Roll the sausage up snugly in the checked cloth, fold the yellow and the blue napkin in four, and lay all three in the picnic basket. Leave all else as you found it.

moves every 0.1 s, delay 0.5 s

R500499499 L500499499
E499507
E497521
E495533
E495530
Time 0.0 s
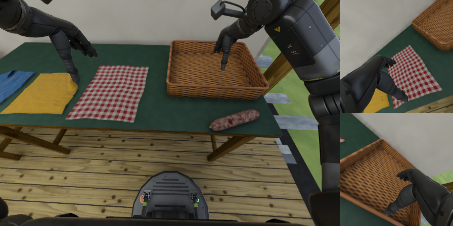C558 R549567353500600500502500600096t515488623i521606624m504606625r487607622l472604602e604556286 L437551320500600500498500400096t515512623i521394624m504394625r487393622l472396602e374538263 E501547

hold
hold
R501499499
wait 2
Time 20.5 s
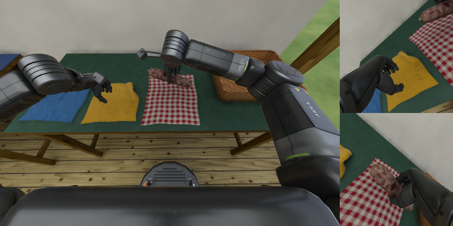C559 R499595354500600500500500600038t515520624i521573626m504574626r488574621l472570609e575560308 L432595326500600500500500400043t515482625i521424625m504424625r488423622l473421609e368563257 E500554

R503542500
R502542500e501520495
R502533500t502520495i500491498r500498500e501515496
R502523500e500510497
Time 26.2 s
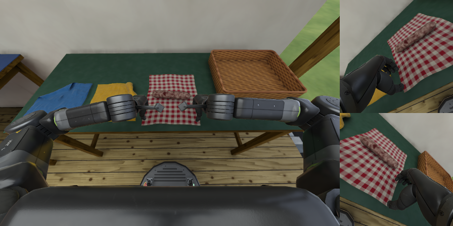C559 R531616318499600500500500600067t515506624i521587625m504588625r487588622l473590609e610572286 L470616317500600500500500400043t515482625i521424625m504424625r488423622l473421609e393586283 E500554

R502516498t500511500i500488500m500489500r500489500l500490500 L502516499499500500500
R503520498t500503500i500498500m500499500r500494500l500495500 L502520499
R502519498t500510500i500495500m500498500r500495500l500495500 L502519499
R501517499t500502500i500497500m500496500r500497500 L501516500
R500513499t500503500i500495500m500495500l500496500 L500514499
R500509499t500501500m500495500 L500510499
R500506499t500508499i500496500m500499500 L500506499
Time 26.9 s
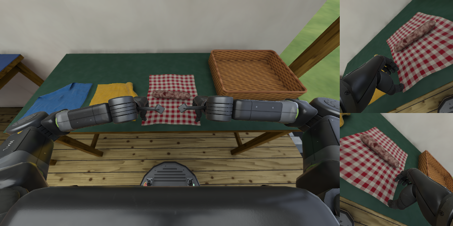C559 R531620317499600500500500600052t515513624i521579625m504580625r487580622l473582609e611574284 L470620317500600500500500400043t515482625i521424625m504424625r488423622l473421609e393588281 E500554

R500503500t500501500i500499500m500499500 L500502500
L500500500
Rt500497500i500502500
Ri500501500
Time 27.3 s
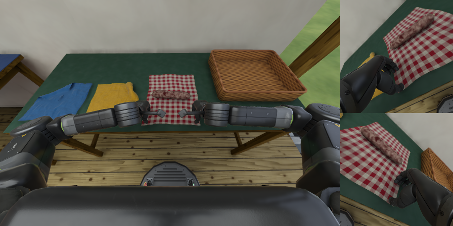C559 R532627317500600500500500600046t515516625i521576625m504578625r487577622l473579609e611577283 L471627317500600499500499400043t515482625i521424625m504424625r488423622l473421609e393591279 E500554

hold
R500500499 L500500499
R500502499 L500502499
R500504499500500499500 L500504499
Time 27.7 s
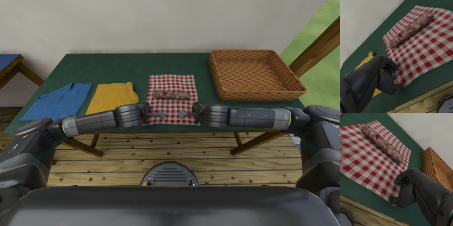C559 R532628317499600500500500600043t515518624i521576625m504576625r487577622l473578609e611578282 L471628317500600499500499400043t515482625i521424625m504424625r488423622l473421609e393591279 E500554

R500504499 L500504500
R500504500 L500504500
R500504500 L500505499
R500505499 L500505499
L500506499
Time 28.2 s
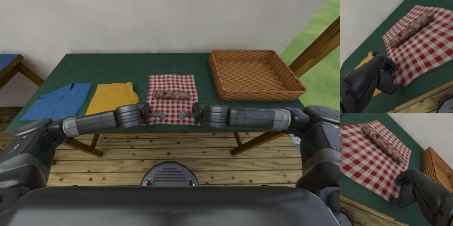C559 R532629317500600500500500600043t515518624i521576625m504576625r487577622l473578609e611578282 L471629317500600499500499400043t515482625i521424625m504424625r488423622l473421609e393592279 E500554

hold
hold
Rt500504500i500495500m500495500r500495500l500496500 Lt500494500i500505500m500505500r500505500l500504500
L499505499
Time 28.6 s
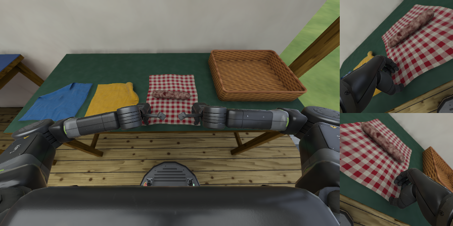C559 R532630318500600501500499600043t515518624i521576625m504576625r487577622l473578609e611579283 L471630318500600500500500400043t515482625i521424625m504424625r488423622l473421609e393592279 E500554

R500504500i500495500r500495500l500496500 L499504499r500505500l500504500
Rt501504500i500495500m500495500r500495500l500496500 Lt501494500i500505500m500505500r500505500l500504500
R501504500i500495500m500495500r500495500l500495500 Lt500495500i500505500r500505500l500504500
Rt501504500i500494500m500495500r500495500l500495500 Lt501494500i500505500m500505500r500505500l500505500
Ri500494500m500495500r500495500l500495500 Lt500494500i500505500m500505500r500505500l500505500
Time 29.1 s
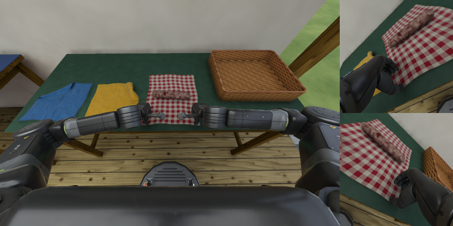C559 R532630318500600501500499600039t514519624i521573625m504573625r487573622l473575609e611579283 L471630318500600500500500400039t514481625i521427625m504428625r488427622l472424609e393592279 E500554

Rt500504501i500494500m500495500r500495500l500495500 L499504499t501493499i500505500m500505500r500505500l500505500
Rt500504500i500493499m500495500r500494500l500495500 Lt500492499i500506500m500505500r500505500l500505500
Rt500504500i500493499m500495500r500494500l500495500 Li500506500m500505500r500505500l500505500
Rt500505500i500493500m500495500r500494500l500495500 Lt500496500i500506500m500505500r500505500l500506500
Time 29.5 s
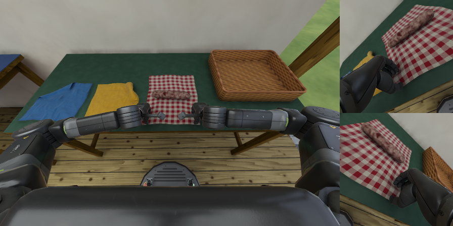C559 R532630318500600501500499600032t515522624i521569626m504568625r487567622l473570609e611579283 L471630317500600500500500400031t514478625i521431625m504433625r488433622l472429609e393592279 E500554

Ri500495500m500495500r500494500l500495500 L500504498t500497500i500506500m500505500r500505500l500506500
Rt500505500i500494500m500495500r500494500l500494500 Lt500496500i500506500m500505500r500505500l500506500
Rt500506500i500493499m500495500r500494500l500494500 L500505498t500496500i500507500m500505500r500505500l500506500
R501504499i500494500m500495500r500494500l500494500 Lt500496500i500507499m500505500r500505500l500506500
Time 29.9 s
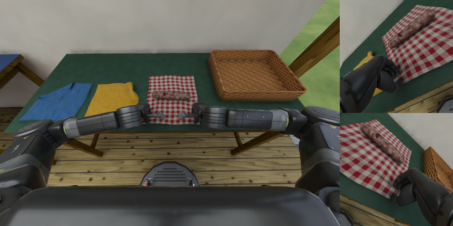C559 R532630318500600500500500600023t515525624i521563625m504562625r487560622l472564609e611579283 L471630318500600500500500400018t515470624i521437626m504439625r488439622l472436609e393592279 E500554

Rt500506500i500494500m500495500r500494500l500494500 Lt500496500i500507499m500505500r500505500l501506500
Rt500506500i500494499m500495500l500494500 Lt500495500i500507499m500505500r500506500l501506500
R501504500500500500500t500506500i500493498m500495500 Lt500495500m500505500
Rt500506500m500495500 L500504499t500494500i500505499m500504500
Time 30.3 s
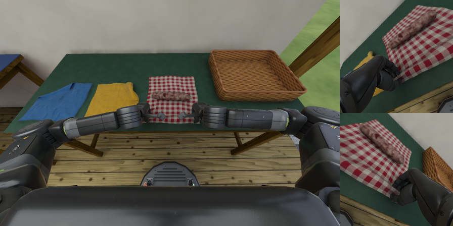C559 R532630318500600500500500600012t515529624i521557626m504556625r487553622l472557609e611579283 L471630318500600501500501400007t515466624i521443626m504445625r488445622l472443610e393592279 E500554

R501504500t501507500 Lt501493498i499505498m500502499
Rt501508498m500498499 Lt502479492i498513495m500506497
Rt503522492i498491497m500494497 Lt504467484i497519491m501509495
Rt504533484i497484492m501490494 Lt505463482i498520490m501510495
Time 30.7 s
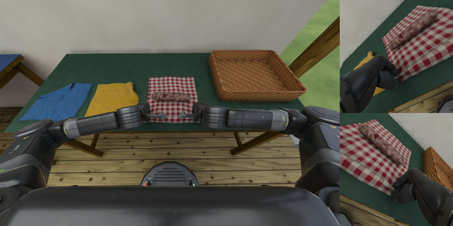C559 R532630318500600500500500600000t514535625i522549625m504550626r487547622l472550610e611579283 L471630318500600500500500400000t515463625i521449626m504450625r488452622l473450610e393592279 E500554

Rt505536482i497481491m501489494
hold
hold
hold
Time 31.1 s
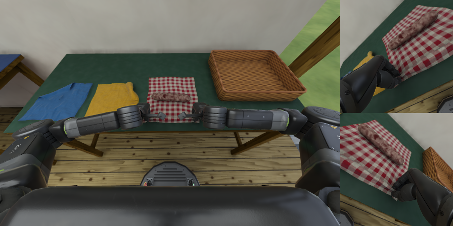C559 R532630318500600501500499600000t515537625i522549625m504548626r487547622l472549609e611579283 L471630318500600500500500400000t514462625i521451625m504452625r488453622l473451610e393592279 E500554

hold
R501497502 L499498502
R501490505 L499490505
R500481509 L499481509
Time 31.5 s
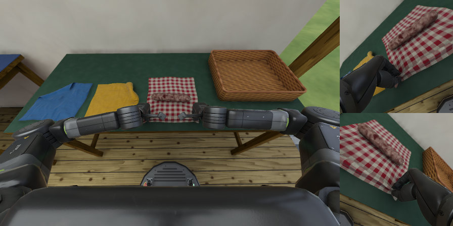C559 R532630318500600501500499600000t515539625i522549625m507548626r487547622l472549609e611579283 L471630317500600500500500400000t515461625i521450626m504452625r488453622l473451610e393592279 E500554

R500474511 L499474511
R500472513 L499471513
R501472515 L499470516
R501471520e497481509 L500470521
R500471525 L500470526
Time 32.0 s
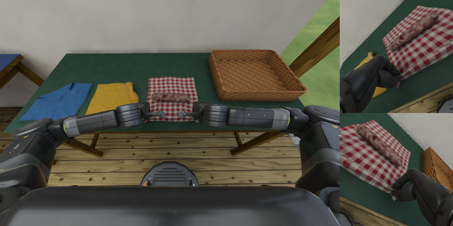C559 R532627319500600500500500600000t515539625i522549625m507548626r487547622l472549609e611577283 L471627319500600499500499400000t515460625i521449626m504452625r488453622l473451610e394591280 E500554

R500473531 L500473531e506482515
R500479534 L499478535
R500484537 L500484538
R500490538 L500490539
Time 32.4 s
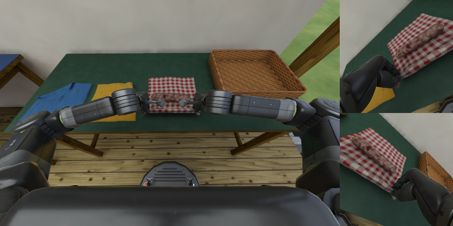C559 R532616326500600500500500600000t515539625i522549625m508548626r487547622l472549609e610571286 L471615326500600499500499400000t515460625i521449626m504452625r488453622l473451610e395586285 E500554

R501497538 L500497539
R501504537 L500504539
R500511535 L499511537
R500517533e488504508 L499517534
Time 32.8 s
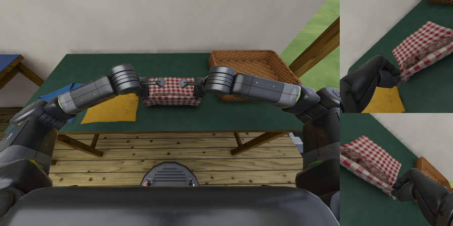C559 R532607339500600500500500600000t515539625i522549625m508548626r487547622l472549609e607566290 L471607339500600499500499400000t515460625i521449626m504452625r488453622l473451610e398580291 E500554

R500522527 L500523528
R501524521 L500526522e508506502
R501527514 L499528515
R501527509 L499528509
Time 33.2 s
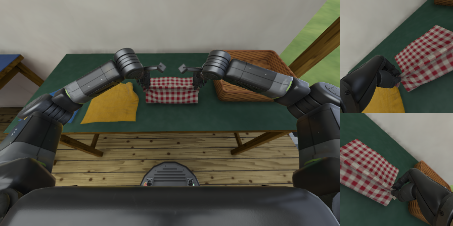C559 R532608354500600500500500600000t515539625i522549625m508548626r487547622l472549609e603567293 L471608355500600499500499400000t515460625i521449626m504452625r488453622l473451610e403579294 E500554

R500527503 L499528503
R500523499 L499525499
R500518497 L499520497
R501512497 L500514497
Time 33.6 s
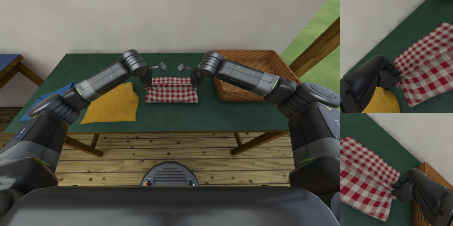C559 R532617363500600500500500600000t515539625i522549625m508548626r487547622l472549609e599570295 L471617365500600499500499400000t515460625i521449626m504452625r488453622l473451610e407581295 E500554

R500506498 L500507498
hold
hold
hold
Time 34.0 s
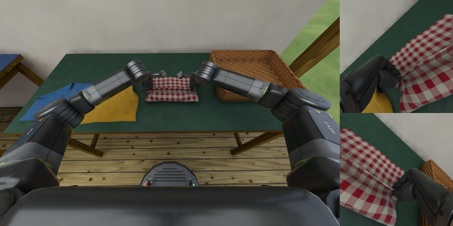C559 R532627364500600500500500600000t515539625i522549625m508548626r487547622l472549609e598574294 L471627365500600499500499400000t515460625i521449626m504452625r488453622l473451610e407586293 E500554

hold
hold
hold
hold
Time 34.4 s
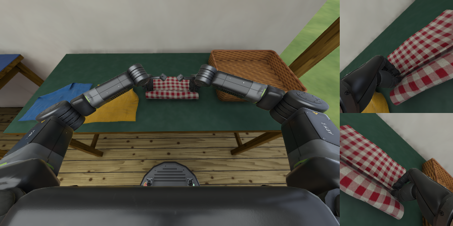C559 R532628364500600500500500600000t515539625i522549625m508548626r487547622l472549609e598575294 L471629365500600499500499400000t515460625i521449626m504452625r488453622l473451610e407587293 E500554

hold
hold
hold
hold
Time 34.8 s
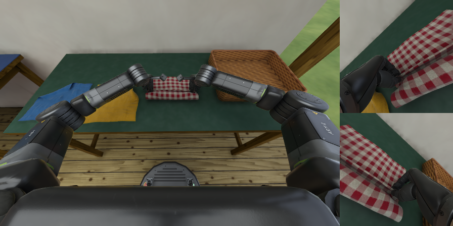C559 R532629364500600500500500600000t515539625i522549625m508548626r487547622l472549609e598575294 L471629365500600499500499400000t515460625i521450626m504452625r488453622l473451610e407587293 E500554

hold
hold
hold
Rt504532484i497484492m497491494r500501500l500501500 Lt504469484i497519491m501508495r500499500l499499500
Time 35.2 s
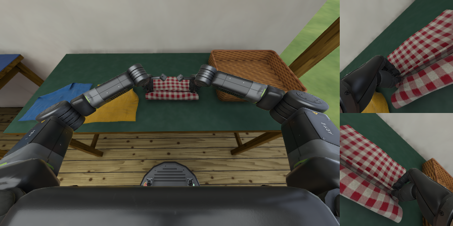C559 R532629364500600500500500600000t515539625i522549625m508548626r487547622l472549609e598575294 L471629365500600499500499400000t515460625i521450626m504452625r488453622l473451610e407587293 E500554

Rt502517492i499496497m497501497r500508500l499508501 Lt502484492i499507496m500498498r499492500l499495500
Rt500497498i499511500m498513500r499515500l499515501 L499498499t500504498i499491499m500488499r500487501l498486501
Rt500488500i499516501m501519501r500517500l500516500 Lt500513500i499485500m500483500r500486500l500485500
Rt500484502i499516500m501516501l501510499 Lt500516501i499484500m500483501r501491499
Rt500489502i499510500m500508500r501507500l501506499 Lt500512502m500491501r500492499l501494499
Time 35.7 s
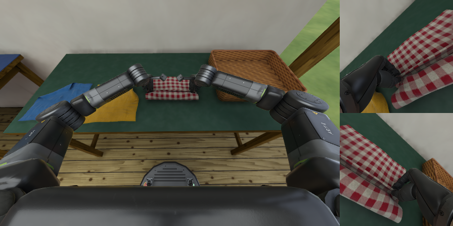C559 R532629364500600500500500600000t515539625i522549625m506548626r487547622l472549609e598575294 L471629365500600499500499400000t515460625i522450626m504452625r488452622l473451610e407587293 E500554

Ri500503500l501504499 Lt500504501i500497500l501495499
Lm500501500
R500498499t500501500i500499500 Lt500499500l500498500
Li500501500
